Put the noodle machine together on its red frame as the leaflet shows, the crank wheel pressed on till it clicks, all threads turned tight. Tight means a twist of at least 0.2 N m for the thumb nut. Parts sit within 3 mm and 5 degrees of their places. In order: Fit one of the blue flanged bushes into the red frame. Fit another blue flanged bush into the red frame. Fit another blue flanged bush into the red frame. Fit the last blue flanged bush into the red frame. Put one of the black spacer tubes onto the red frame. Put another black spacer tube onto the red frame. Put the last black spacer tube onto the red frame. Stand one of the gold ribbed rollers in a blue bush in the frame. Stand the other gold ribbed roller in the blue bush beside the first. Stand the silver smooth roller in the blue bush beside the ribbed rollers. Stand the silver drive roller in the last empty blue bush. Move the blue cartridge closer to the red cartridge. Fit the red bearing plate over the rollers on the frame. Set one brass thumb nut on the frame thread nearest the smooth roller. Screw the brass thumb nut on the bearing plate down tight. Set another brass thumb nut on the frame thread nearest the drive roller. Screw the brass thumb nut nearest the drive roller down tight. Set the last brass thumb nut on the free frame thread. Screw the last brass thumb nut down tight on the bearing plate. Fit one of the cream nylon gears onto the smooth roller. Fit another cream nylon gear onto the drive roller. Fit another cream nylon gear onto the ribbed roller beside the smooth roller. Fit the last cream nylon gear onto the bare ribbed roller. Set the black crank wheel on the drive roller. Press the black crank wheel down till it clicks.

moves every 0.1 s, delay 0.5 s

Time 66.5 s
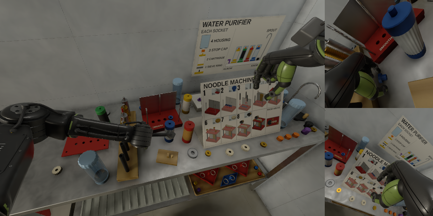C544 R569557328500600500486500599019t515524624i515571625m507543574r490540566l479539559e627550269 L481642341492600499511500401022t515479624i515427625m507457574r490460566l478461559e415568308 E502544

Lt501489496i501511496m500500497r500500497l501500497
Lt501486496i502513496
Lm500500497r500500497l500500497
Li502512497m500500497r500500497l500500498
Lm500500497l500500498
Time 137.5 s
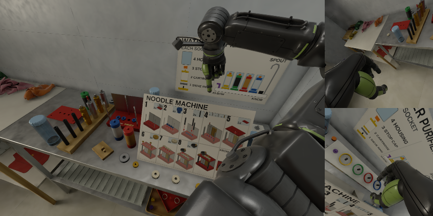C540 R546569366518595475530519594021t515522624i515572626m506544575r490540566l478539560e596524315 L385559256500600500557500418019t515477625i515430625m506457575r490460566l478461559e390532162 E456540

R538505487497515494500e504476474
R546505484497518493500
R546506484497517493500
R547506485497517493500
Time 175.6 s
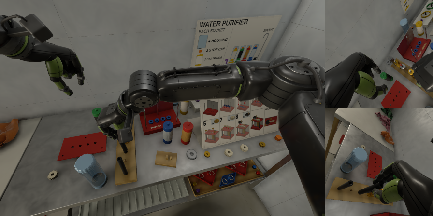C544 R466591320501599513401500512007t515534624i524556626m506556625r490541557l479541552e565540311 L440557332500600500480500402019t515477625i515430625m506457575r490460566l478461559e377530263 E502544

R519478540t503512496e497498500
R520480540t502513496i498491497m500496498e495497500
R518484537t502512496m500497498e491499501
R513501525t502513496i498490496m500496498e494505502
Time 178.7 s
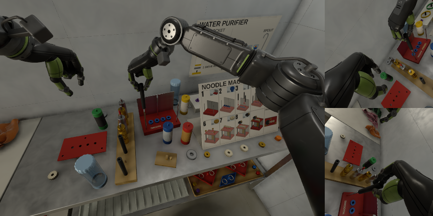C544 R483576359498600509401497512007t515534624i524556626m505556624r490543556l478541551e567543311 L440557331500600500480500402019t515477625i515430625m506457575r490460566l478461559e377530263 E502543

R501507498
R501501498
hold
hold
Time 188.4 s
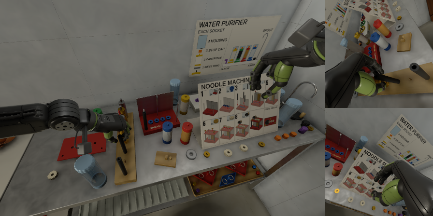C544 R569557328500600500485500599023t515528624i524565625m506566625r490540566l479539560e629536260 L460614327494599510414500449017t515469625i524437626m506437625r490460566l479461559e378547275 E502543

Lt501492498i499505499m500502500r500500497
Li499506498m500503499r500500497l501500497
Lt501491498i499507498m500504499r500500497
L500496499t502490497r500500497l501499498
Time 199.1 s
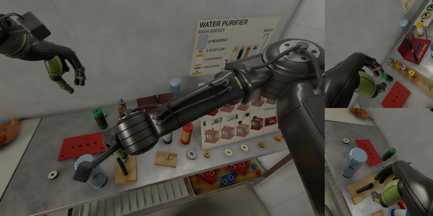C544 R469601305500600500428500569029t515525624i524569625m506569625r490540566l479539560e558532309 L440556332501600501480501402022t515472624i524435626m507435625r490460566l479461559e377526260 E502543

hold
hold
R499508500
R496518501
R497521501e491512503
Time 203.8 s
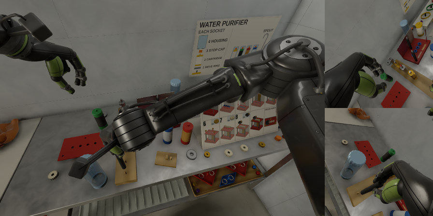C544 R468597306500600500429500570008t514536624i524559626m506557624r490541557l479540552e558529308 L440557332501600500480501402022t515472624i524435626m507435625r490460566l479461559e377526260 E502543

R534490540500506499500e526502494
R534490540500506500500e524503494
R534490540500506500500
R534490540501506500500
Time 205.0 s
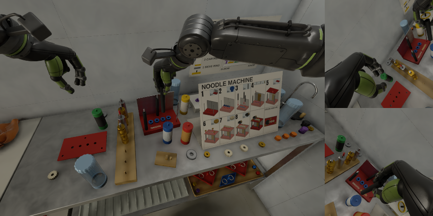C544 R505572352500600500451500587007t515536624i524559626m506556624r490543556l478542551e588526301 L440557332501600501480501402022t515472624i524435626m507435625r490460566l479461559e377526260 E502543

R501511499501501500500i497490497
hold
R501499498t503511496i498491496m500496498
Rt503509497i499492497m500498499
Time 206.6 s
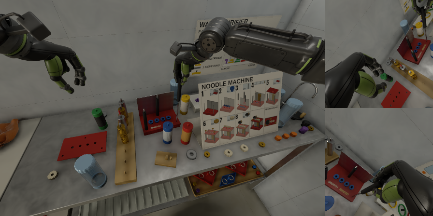C544 R521576370498600501460498592007t515536624i524559625m506556624r490543556l478542551e592532301 L440556332501600500480501402022t515472624i524435626m507435625r490460566l479461559e377526260 E502543

R501499498
R501500497
R502502497
R502503498
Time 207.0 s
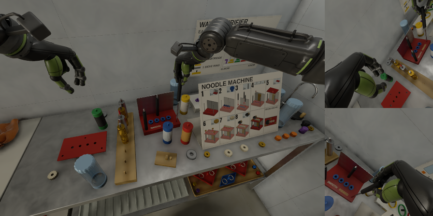C544 R521576371498600502460498592007t515536624i525558625m506556624r490543556l478542551e593533300 L440556332501600500480501402022t515472624i524435626m507435625r490460566l479461559e377526260 E502543

R501504499
R501505499
R501504499
hold
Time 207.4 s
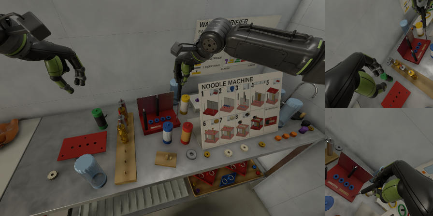C544 R521576370498600502460498592006t515536624i525559625m506556624r490543556l478542551e593533300 L440556332501600500480501402022t515472624i524435626m507435625r490460566l479461559e377526260 E502543

hold
hold
R501513498
R501528498e502511502
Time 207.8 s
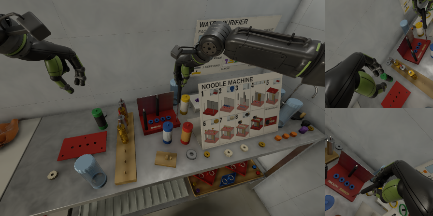C544 R521579370498600502460498592006t515536624i525559625m506556624r490543556l478542551e593534301 L440556332501600500480501402022t515472624i524435626m507435625r490460566l479461559e377526260 E502543

R501538499e501514503
R501539499500500501500
R500541499
R501539499
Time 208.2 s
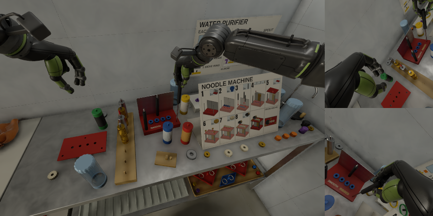C544 R521579370498600502460497592006t515536624i525559625m506556624r490543556l478542551e593534301 L440556332501600500480501402022t515472624i524435626m507435625r490460566l479461559e377526260 E502543

R500534498t502510497m500498499
R500527498t502509497
R500520498t502510497m500497499e496508503
R500513498t503512496i497490496m500496498
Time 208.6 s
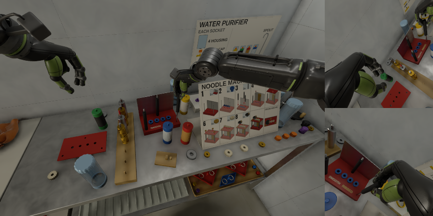C544 R521596370497600501460498592006t515536624i525559625m506556624r490543556l478542551e594540302 L440556332501600500480501402022t515472624i524435626m507435625r490460566l479461559e377526260 E502543

R500506498t503514495i497489496m500495498
hold
hold
Rt502510497i498491497m500496499 L503489506500507501500t500506500i500494500m500494501
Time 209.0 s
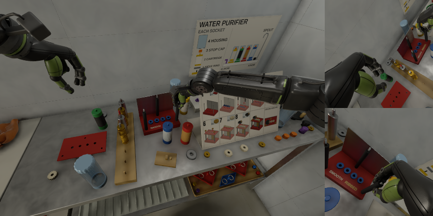C544 R521610370497600501460498592007t515536624i525559625m506557624r490543556l478542551e594548303 L440556331501600500480501402022t515472624i524435626m507435625r490460566l479461559e377526260 E502543

Rt501503499i499497499m500499499 L506483515501514502500t500510500i500489500m500489501
Rt500499500i500501500m500501500 L509500523501518502500t500509500
R500497498t500497500i500503500m500503500 L511524528502519502500i500495500
R500486498t500495500i500505500m500505500 L511537530502519502500e506506520
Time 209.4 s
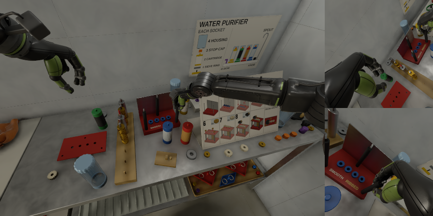C544 R521613370497600502460497592006t515537624i524559625m506557624r490543556l478542551e593549303 L440556331501600501480501402022t515472624i524435626m507435625r490460566l479461559e377526260 E502543

R500472499t500494500i500505499m500507500r500498504l500498504 L510538529502519502500
R501463499m500507500r500499504l500499503 L510538528502519502500
R502461498m500503501r500498507l501498506 L511538529503519502500
R504456497500502500500l501499503 L511538529503519502500
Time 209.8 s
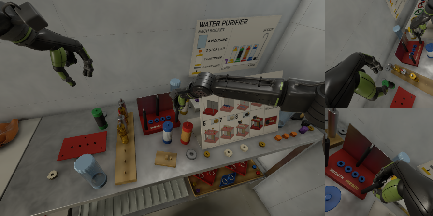C544 R521613370497600502460497592009t515535624i524560626m506558624r490543556l478542551e593549303 L442555339498600501460500408041t515481624i524425626m507425626r490460566l479461559e379524264 E502543

R507452494500504499500i500500501r500500503l500500503e503475493 L511539529502519502500
R513452489500504499500r500500502l500500502e508474489 L509540525502519501500
R519454483499504500500r500500502l501499502e514478485 L508541520503519501500
R526459478499504500500l501499502e520483481 L505541513503518502500
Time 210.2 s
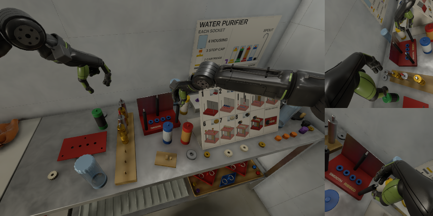C544 R521602370497600502460497592022t514529624i524566625m506566624r490542560l478541554e594545302 L447572352496600504436501423043t515482624i524424626m507424626r490460566l479461559e383528274 E502543

R530464474500504499500r500500501e523486478 L504536506502515502500
R532468472500504499500e525489475 L502521502501509501500
R533470471499504500500e525492474
R534471471499504500500e524493473
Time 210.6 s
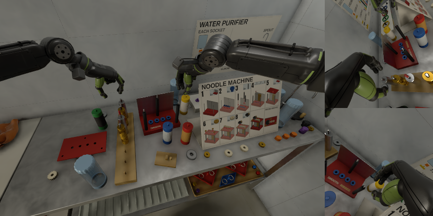C544 R525582367498600502465498594022t514529624i524566626m506565625r490541564l478540558e596535299 L450590364495600508417501444043t515482624i524424626m507424626r490460566l479461559e388535286 E502543

R533471471499504499500 L501498498501500500500
R533471471499504499500
R533471472499504499500
R534471472499504499500
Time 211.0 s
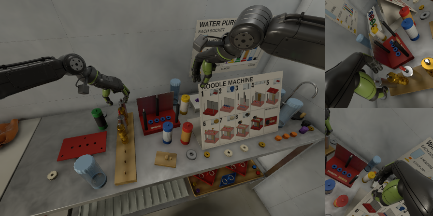C544 R537567356498600502471498596022t514529624i524566626m506565625r490541566l479539559e606528289 L451603367495599510408500460043t515482624i524424626m507424626r490460566l479461559e392544292 E502543

R534474471500503499500
R534489470500504499500
R531506472499504500500
R520520482499503500500
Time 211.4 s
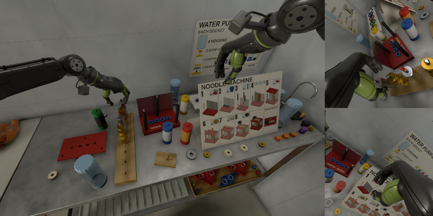C544 R551555344499600501477499597022t514529624i524566626m506565625r490541566l479539559e617526277 L451603368495599511408500461043t515482624i524424626m507424626r490460566l479461559e392544292 E502543

R509527492499503499500
R502519498e503505495
R499506499
hold
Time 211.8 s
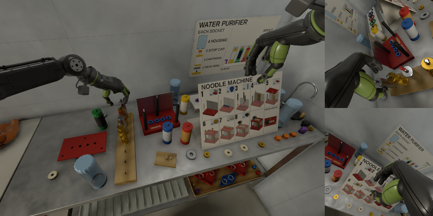C544 R566548332500600501482499598022t514529624i524566626m506565625r490541566l479539559e625528264 L451603368495599511408500460043t515482624i524424626m507424626r490460566l479461559e392544292 E502543

hold
R500499499
hold
L499499500
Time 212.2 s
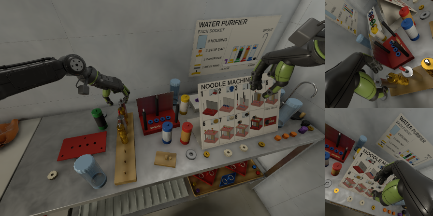C544 R570557328500600500486500599022t514529624i524566626m506565625r490541566l479539559e629534258 L451603368495599511408500460043t515482624i524424626m507424626r490460566l479461559e391544292 E502543

R499500500
hold
L500499499
hold
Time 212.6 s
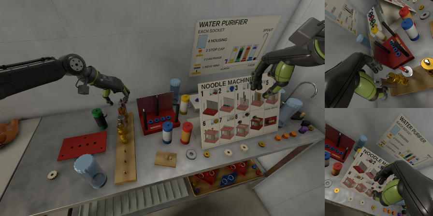C544 R570557328500600500486500599022t514529624i524566626m506565625r490541566l479539559e629533258 L451602368495599511408500460043t515482624i524424626m507424626r490460566l479461559e391544292 E502543

hold
L502509495
L504518492
L504522492e500505501
L502521495
L501519498
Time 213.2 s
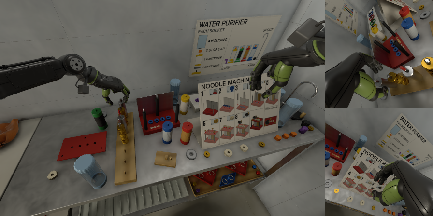C544 R569557329500600500486500599022t514529624i524566626m506565625r490541566l479539559e629533258 L451602368495599511408500460043t515482624i524424626m507424626r490460566l479461559e392544292 E502543

L500517498
L499509499
L499502499
L500499499
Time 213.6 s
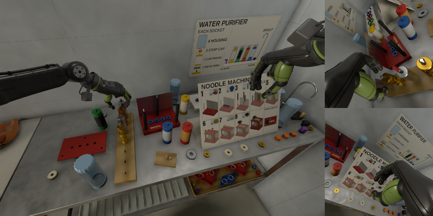C544 R569557329500600500486500599022t514529624i524566626m506565625r490541566l479539559e629534258 L453609366495599511408500460043t515482624i524424626m507424626r490460566l479461559e391546292 E502544

hold
Lt500494500i500507500m500507500
Lt500496500i500505500m500505500
Lt500492499i499504499m500504499r500500499
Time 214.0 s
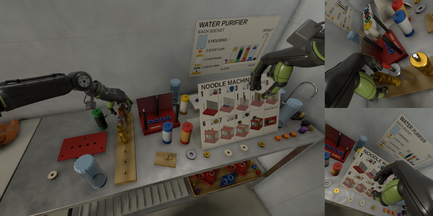C544 R569557329500600500486500599022t514529624i524566626m506565625r490541566l479539559e629534258 L453616365495599511408500461043t515482624i524424626m507424626r490460566l479461559e391549293 E502543

Lt500497500i500505499m500505499r500499500
Lt500497500i500505500m500506500
Lt500498500r500500501
Lt500497500i500497500m500504500
Li500502499
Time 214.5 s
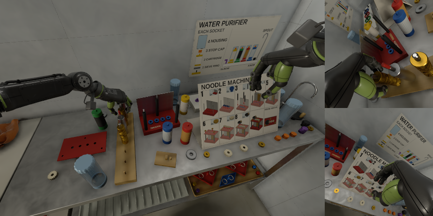C544 R569557329500600500486500599022t514529624i524566626m506565625r490541566l479539559e629534258 L453616365495599511408500460034t515478624i524429626m507429626r490460566l479461559e391549293 E502543

Lt501487497i499507498m499507497r500500497l500500498
Lt501480493i498512497m499511495
Lt501484495i499508498m499508496r500500497l501500497
Lt501484495i499509498m500509496r500500497
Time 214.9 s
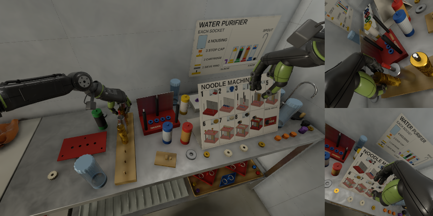C544 R569557329500600500486500599022t514529624i524566626m506565625r490541566l479539559e629534258 L453616365495599511408500460026t515475624i524433625m507434626r490460566l479461559e391549293 E502543

Lm500509497r500500497l501499498
Lr500500497l500500498
Lr500500497l500500498
L499496499
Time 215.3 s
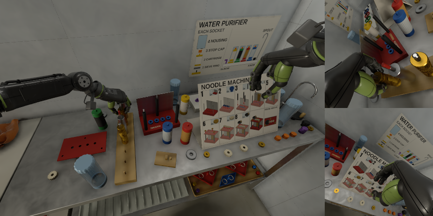C544 R569557329500600500486500599022t514529624i524566626m506565625r490541566l479539559e629534258 L453616365495599511408500460023t516472624i524434625m506435625r490460564l479460558e391549293 E502543

L499484499r500499497l500499498
L501470499
L507462499t501481494i499510497m500510496l500499498e504483502
L515461501500502500500t501480494r499499499e509480505
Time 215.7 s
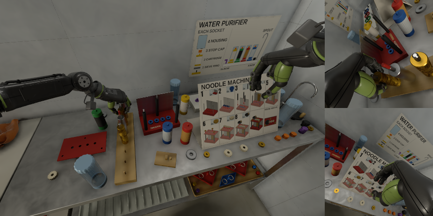C544 R569557329500600500486500599022t514529624i524566626m506565625r490541566l479539559e629534258 L453616365495599511408500460022t516472624i524435625m506435625r490460561l479460555e391549293 E502543

L532473504500503500500t501477493i498512497m499512495l500499499
L547486507500503500500t501476492r500499499
L554494508500504500500r500498499
R500499499 L554494508500504500500t502477492i498512496e538496525
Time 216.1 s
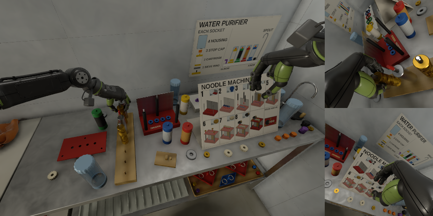C544 R569557329500600500486500599022t514529624i524566626m506565625r490541566l479539559e629534258 L453611365495599511408500460022t516472624i524435625m506435625r490459558l479459552e391547292 E502543

L553494506500503500500e540496523
L553494506501503500500e542498521
L552497506501504500500e544501519
L548500506500503499500e542505516
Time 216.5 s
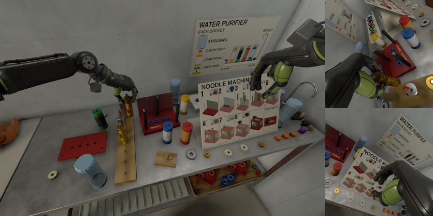C544 R569557329500600500486500599022t514529624i524566626m506565625r490541566l479539559e629534258 L465600368496599511407500463022t515472624i524435625m506436625r490458556l478458551e398541298 E502543

L532512504500502499500e530509511
L514522502
L501517500501501500500
hold
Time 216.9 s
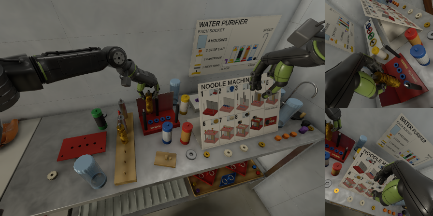C544 R569557328500600500486500599022t514529624i524566626m506565625r490541566l479539559e629533258 L488598371496599511405499469022t515472624i524435625m506436625r490457556l478458551e415539307 E502543

hold
hold
hold
hold
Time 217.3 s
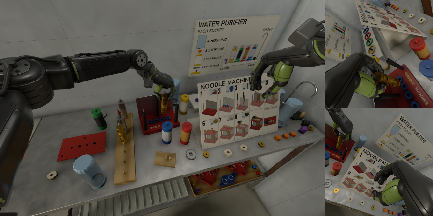C544 R569557328500600500486500599022t514529624i524566626m506565625r490541566l479539559e628533258 L503603374496599511404499472022t515472624i524435625m506436625r490457556l478458551e427543312 E502543

L497500499499500499500
L495501498
L494501498498500499500
L495500498
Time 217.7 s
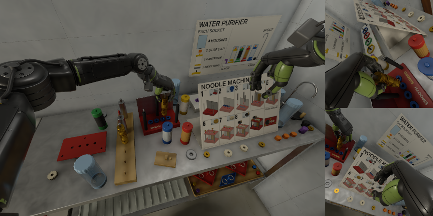C544 R569557328500600500486500599022t514529624i524566626m506565625r490541566l479539559e629533258 L503605374497599512404500473022t515472624i524435625m506436625r490457556l478458551e428544312 E502543

L495501498498500499500
L495501498
L496500498499500499500
hold
